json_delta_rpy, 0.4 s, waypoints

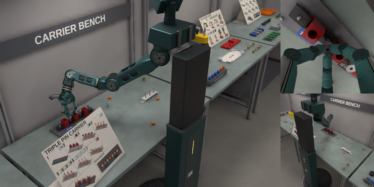R 520 347 89, 0 0 -100, 30 -95 0, 13, tips 0 -15 152, 13 8 153, -13 7 153. Base. Camera -882 1165 1174, 59 -62 -52, -73 -69 -1

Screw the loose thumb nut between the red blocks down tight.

{"arm": {"position": {"x": 0.8, "y": 0.3, "z": -8.3}, "rotation": {"roll": 0.5, "pitch": 0.0, "yaw": 14.7}, "grip": 0.10, "thumb": {"thumb_x": 0.0, "thumb_y": -0.5, "thumb_z": -0.2}, "index": {"index_x": 0.1, "index_y": 0.5, "index_z": 0.0}, "middle": {"middle_x": -0.3, "middle_y": 0.2, "middle_z": -0.5}}, "base": {"forward": -0.1, "left": 0.0, "turn_left": 0.0}}
